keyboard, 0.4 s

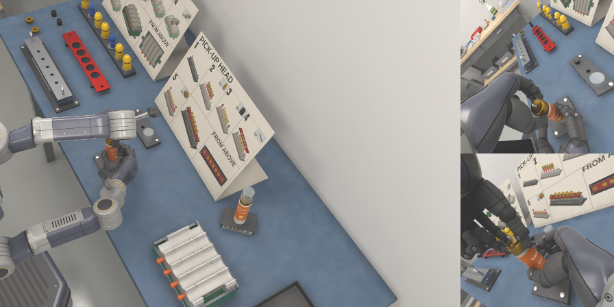R -160 1330 898, -53 29 79, 83 0 56, 28, tips 15 25 124, 21 68 125, 3 69 125, -13 67 122, -28 65 109. L -162 1273 901, 0 100 1, 54 0 -84, 30, tips 15 -23 125, 24 -68 125, 7 -68 125, -10 -40 66, -22 -39 60. Base. Camera 2268, 12 82 57, 99 -14 0

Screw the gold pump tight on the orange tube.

R> x15 middle 0 1 0 L> w1 e1 x18 thumb 2 -21 -7 index -1 10 -3 middle -1 8 -4 ring 0 1 -2 little 1 -1 -2
